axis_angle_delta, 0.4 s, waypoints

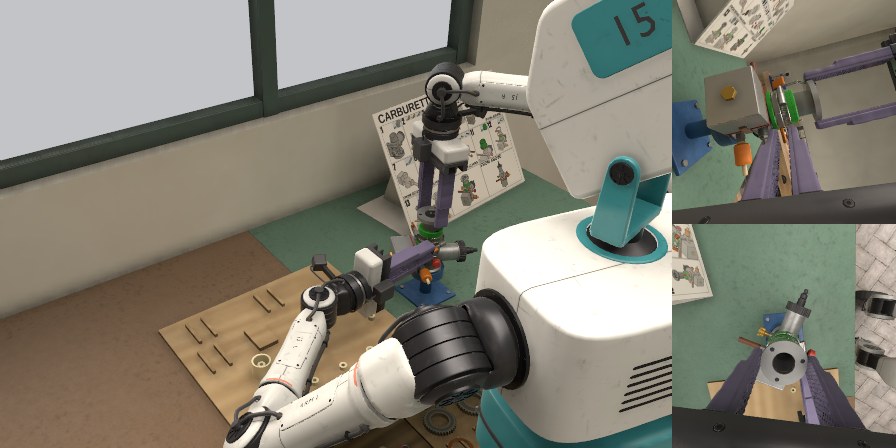R 544 -24 197, 0 0 -100, -100 0 0, 57. L 502 7 140, 31 -95 0, -9 -3 100, 12. Base. Camera -437 557 914, 78 -30 -55, -36 -93 1

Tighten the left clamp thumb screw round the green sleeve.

right position: 0.0 0.0 0.0; rotation: -0.06 -0.99 -0.13 0.1; gripper: 4.7
left position: 0.2 -0.5 0.0; rotation: -0.26 0.97 0.00 5.9; gripper: 0.0
base: 0.0 0.0 0.0
